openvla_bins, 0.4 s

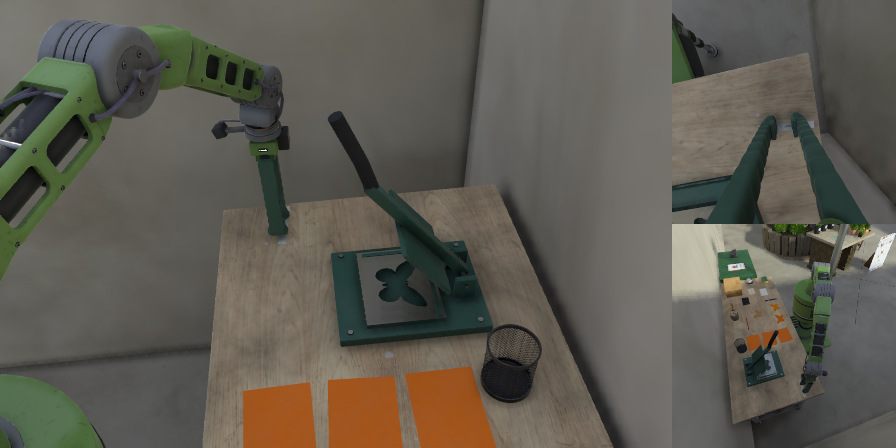R -124 -12 1293, 6 74 67, -1 -67 74, 30. Camera 1751, -6 -74 -67

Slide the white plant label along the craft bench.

90 131 127 128 128 128 54
